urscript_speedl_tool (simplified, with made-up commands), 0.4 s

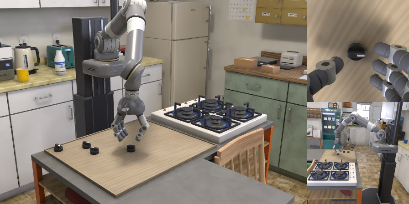R -97 562 1333, -5 100 1, -95 -5 31, 47, tips 0 -36 176, 30 34 178, 0 34 178, -30 33 178. Base. Camera 645, 0 30 96, 100 0 0

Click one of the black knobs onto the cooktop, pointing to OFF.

speedl(in_tool([0.000, -0.007, 0.083, 0.00, 0.00, -0.02]), a=5)
rq_move(177)
set_thumb([0.000, 0.000, 0.000])
set_index([0.000, 0.000, 0.000])
set_middle([0.000, 0.000, 0.000])
set_ring([0.000, 0.000, 0.000])
set_base([0.000, 0.000, 0.000])
